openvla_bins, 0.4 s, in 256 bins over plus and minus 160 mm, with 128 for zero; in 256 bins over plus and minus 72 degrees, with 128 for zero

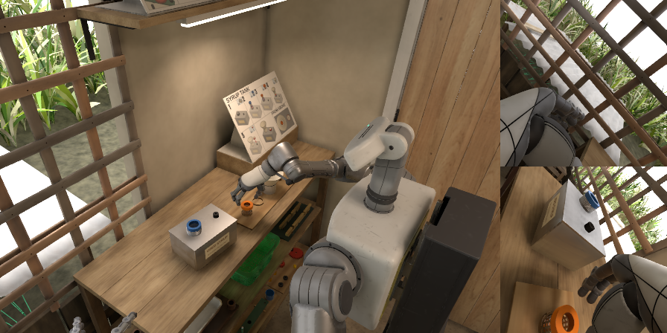R -10 123 1335, -17 65 74, -92 17 -36, 60, tips 12 13 134, 25 89 136, 7 88 136, -11 44 71. L -331 350 803, -8 -37 93, 98 -19 1, 104, tips 9 10 133, 25 -112 135, 7 -113 135, -11 -113 131. Base. Camera 1728, 1 -83 -56

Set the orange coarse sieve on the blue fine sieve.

129 142 138 128 128 128 142 128 128 128 128 128 128 128 127 128 128 128 128 128 128 128 128 128 128 255 128 128 128 128 128 128 128 128 128 128 128 128 128 128 128
